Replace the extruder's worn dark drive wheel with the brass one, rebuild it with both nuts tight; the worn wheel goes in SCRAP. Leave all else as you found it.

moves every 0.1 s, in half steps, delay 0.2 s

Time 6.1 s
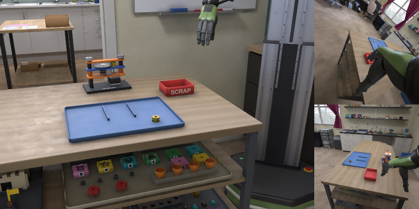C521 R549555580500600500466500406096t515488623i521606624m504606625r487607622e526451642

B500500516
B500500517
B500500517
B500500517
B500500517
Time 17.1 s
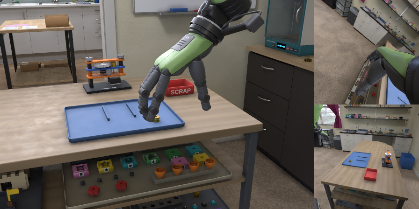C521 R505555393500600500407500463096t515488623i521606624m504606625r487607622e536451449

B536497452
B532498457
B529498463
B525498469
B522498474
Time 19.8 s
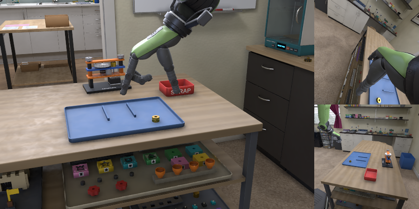C521 R492555421500600500400500494073t515488623i516605624m506546586r489543590e540451466

Rr500500495
hold
hold
hold
hold
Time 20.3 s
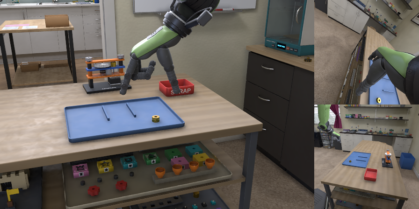C521 R492555421500600500400500494072t515488623i515605624m506544575r490540566e540451466

R493496508501504504500t500508502i500486502
R485492516500506507500t500512502i500483502
R477488530502512513500t500511501i500485501
R472484543503516518500t500511500i500489500
R466482555506520521500t500509500i500489500
R464480562504524522500t500510500i500489500
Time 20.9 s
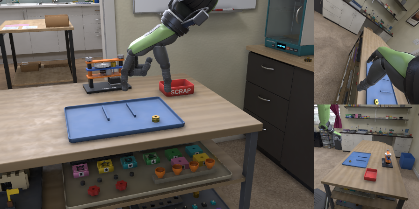C521 R488553426492600501400492501051t515500625i515588626m506544575r490540566e548456469

R466480565504528522500t500510500i500489500
R469482566506530521500t500509500i500495500
R474486565507530520500t500509500i500495500e564586499
R474492562506532518500t500509500e559598488
R476496558504532515500t501512498i502483497m500500499r500501499e548608481
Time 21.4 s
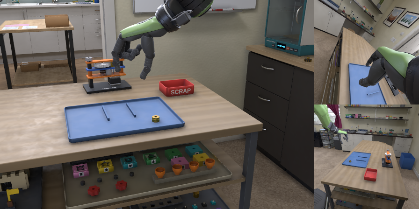C521 R478548444474596510407473525030t515514625i515574626m506544574r490540566e566473472

R475500554501534512500t500502500i500499500m500500499r500501500e536614471
R474506545499536508500t499500500m501500500r500500501
R469512536496536505500m500500501
R461514522494534499500i499503500
R456514508491532494500
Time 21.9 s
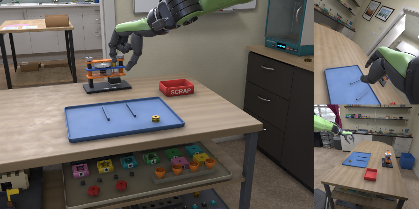C521 R472549459469593521423463552020t515522625i516570626m507544574r490540566e573504463

R445508486486528488500
R436500468482524483500
R433486450480514483500
R431472442480508480500
R441462444483502480500
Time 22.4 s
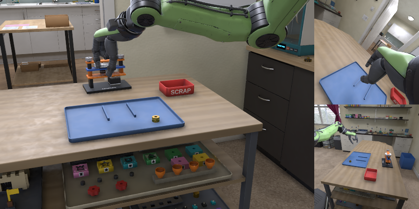C521 R457552455485598514437479574021t515522625i515571625m506544575r490540566e550527439

R453458450485498484500
R469464466490496490500
R482474479494498495500
R491488492
R498496497
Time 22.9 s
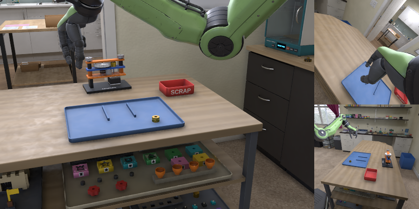C521 R445543442499600501435498576021t515522625i515571625m506544575r490540566e530525427

hold
hold
hold
B505500493
B514500482
B524499469
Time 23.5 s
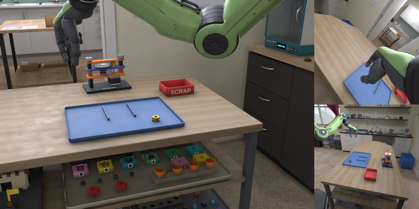C521 R444541441500600500435500576021t515522625i515571625m506544575r490540566e528525426

R494504502 B532499459
R495504504 B539498450
B545498442
B550497434
B554497429
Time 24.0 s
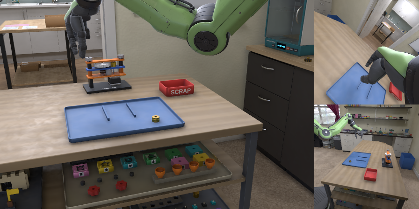C521 R445541468500600500450500587021t515522625i515571625m506544575r490540566e525525438

R500502503 B554497427
B553497427
B551497429
R503498500500500500500 B547497435
B541498443
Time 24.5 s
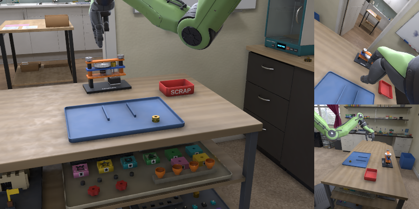C521 R454542506500600500476500597021t515522625i515571625m506544575r490540566e523525455

B535498453
R502498496 B527499464
B517499477
R502498496 B507499490
R502496496500498500500
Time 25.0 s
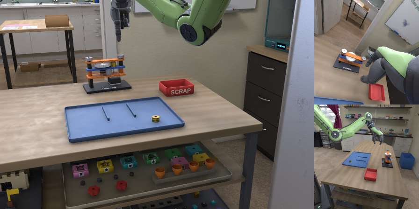C521 R464542527500600500492500600021t515522625i515571625m506544575r490540566e524525465

hold
R500498497500500500500
hold
hold
hold
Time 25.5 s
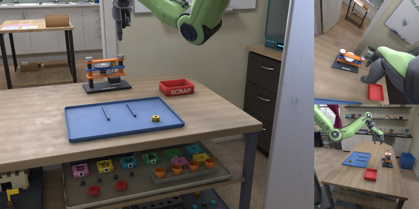C521 R465541526500600500492500600021t515522625i515571625m506544575r490540566e524525465

R500498500
hold
hold
R499490508500502500500
R497482520
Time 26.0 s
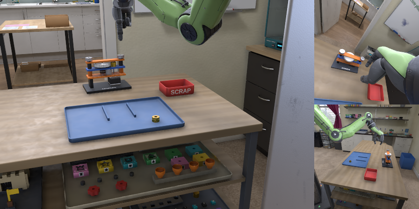C521 R465541527500600500492500600021t515522625i515571625m506544575r490540566e524525465

R494488545500502500500
R492500569500504500500
R491514584500502500500
R490522587
R494526575503496500500
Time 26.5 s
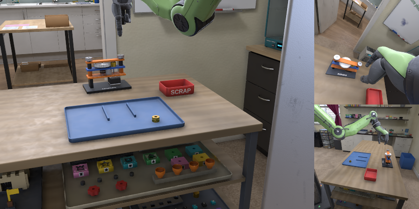C521 R463540538500600499495501600021t515522625i515571625m506544575r490540566e519519469

R496528558503494500500
R499526536
R500522517501498502500
R500514507
hold
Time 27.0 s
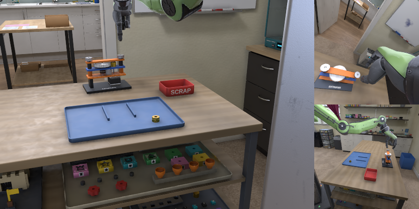C521 R462548554500600499491500600021t515522625i515571625m506544575r490540566e512510474

hold
hold
R502504499
R500518500e500518500
R500534500e500534500
R500542500e500542500
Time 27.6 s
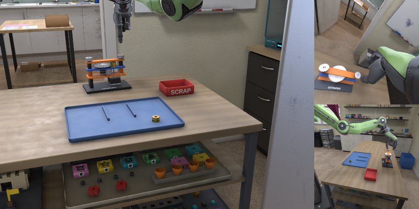C521 R462549555500600500491500600021t515522625i515571625m506544575r490540566e512512474

R500538500e500540500
R500526500e498530501
hold
hold
hold
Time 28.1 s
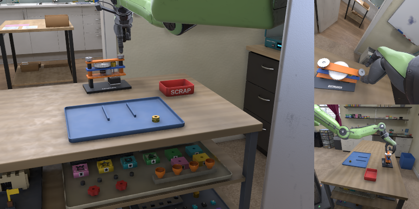C521 R462558555500600500491500600021t515522625i515571625m506544575r490540566e512520474

hold
R499506498497500500500
R497510500493500498500
R496512501492502499500
R498514501492504499500
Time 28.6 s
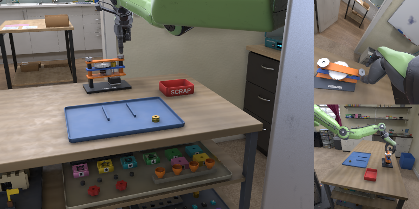C521 R462559555500600499491501600021t515522625i515571625m506544575r490540566e512520474

R500514500492504499500
R500514500492504499500
R500510500493504500500
R500508500494502499500t500505500i500496500
R500504500t500506500i500495500
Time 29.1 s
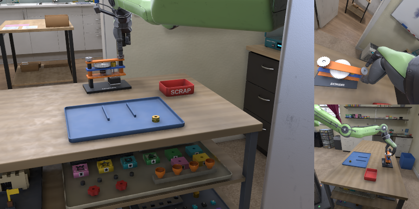C521 R461563555501600490495510599021t515522625i515571625m506544575r490540566e507515476

R500504500498502501500t500506500i500495500
Rt500505500i500494500
R500500500500500500500t501504499i501495499m500500499r500500499
Rt501511497i501488497m500500497r500500497
Rt502518494i503482494
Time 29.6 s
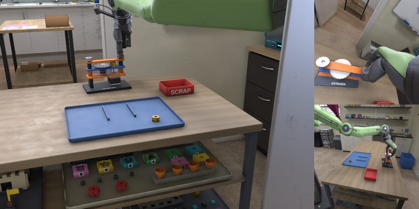C521 R461564555501599488496512599012t515528625i515567626m506544574r490540566e506513476

Rt502518494i503481494m500500497r500500497
R499500498500494497500t502520494i503480493m500500497r500500497
R496500498502470486500m500500497
R492500496504442472500m500500497r500500497
R492500493511422462500m500500497r500501497
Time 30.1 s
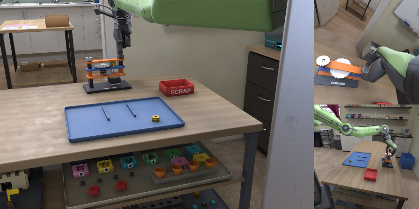C521 R461564555504599489491512599010t515530624i515565625m506544570r490540562e506514476

R491502492520412457500
R493504488529410456500t500518494m500500497r500501497
R496504485536414458500
R498506484541424464500m500500497r500501498
R499506486540438473500t500514496i503484496
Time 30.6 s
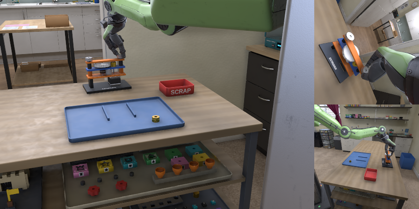C521 R461564555538587531423511563009t516531624i515566625m506544565r490541557e510523471

R500504490525464484500t500505499i501495499m500500501r500500501
R499502496510486493500t500499500i500501500
Rt500497500i500501500
Rt500496500i500502500
Rt500496500i500503500
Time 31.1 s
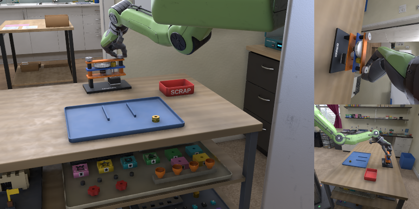C521 R461564554535573559409513539012t516529624i515568626m506544565r490542557e517531467

Rt500495500i500504499m500500502r500499504
Ri500502499m500500506r500499506
Ri500501500m500500506r500499506
Rt499498500m500500506r500500504
Rm500500502r500500503
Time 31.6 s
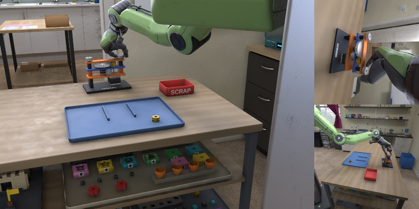C521 R461564554536573558409513540019t516523624i515572625m506544569r490540562e517531467

R500500500498504501500m500500502
R500498503484522509500
R497496510469544518500
R497494512462564529500
R501496512460578537500
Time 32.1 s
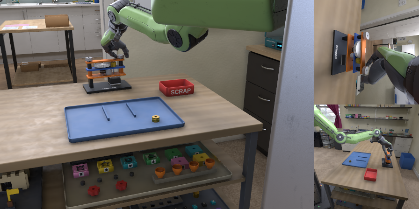C521 R461564554538579548414512549021t515522624i515572626m507543573r490540566e515529468

R506496511465588544500
R507494510472596546500
R510496507482600549500
R511498504492602549500t500504500i500495500
R512502499500598550500t500505500i500494500
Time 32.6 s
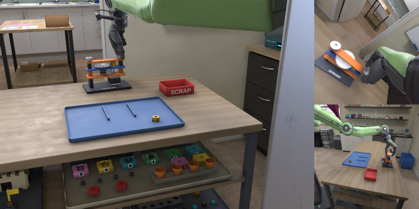C521 R461564555517598493470512595021t515522624i515572626m507543574r490540566e505513476

R512500496508590551500i500494500
R511502494517576552500t500504500i500495500
R508502491521558552500t500504500i500496500
R507502492516534535500t500502500i500496499
Rt501509498i502488497m500500499r500500498
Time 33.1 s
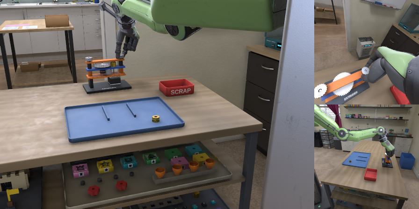C521 R462564555460591510548511587013t515527624i515566626m507543574r490540566e518526472

R495500504492488486500t502516495i503481494m500500497r500500497
R490498507482466463500t502519494i503481493
R488496507481448454500t502521493i503480493m500500497r500500497
R488496504485434454500m500500497r500500497
R490498503491422454500m500500497
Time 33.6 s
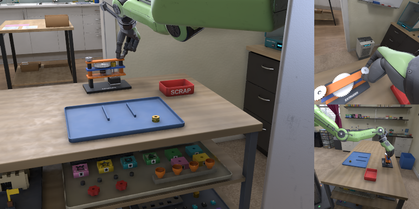C521 R462564555470595501539511592011t515528624i515563625m507544571r490540563e515524473

R487498500496414455500t502520494m500500497r500501497
R489500496505410456500
R490500493512408456500t501518494i503480493m500500497r500501497
R492502489520412457500t501517495i503482494m500500497r500501497
R493504488527416460500t501515496i503483495m500500497
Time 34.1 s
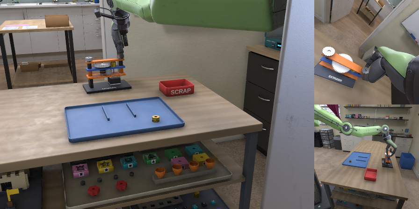C521 R461564555518598494468511594010t515529624i515564626m507544567r490541559e505513476

R495504486531420462500m500501498r500501499
R496504485536428465500t500514496i502484495r500501499
R499506486537438472500t500513496i502485495
R502506489534450479500t500509498i502489497
R501504492523470488500t500503499i501496499
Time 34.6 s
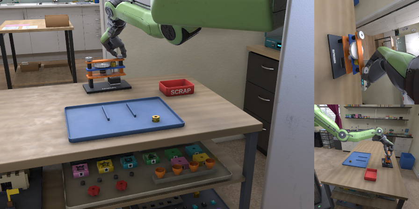C521 R461564554537579549413512548011t515529624i515565626m507545563r490543556e514528469

R501502494511488494500t500499500i500501500r500499501
Rt500498500i500501500
R500500500500500500500t500496500i500502500
Rt500496500i500503500
Rt500495500i500506499m500499505r500499504
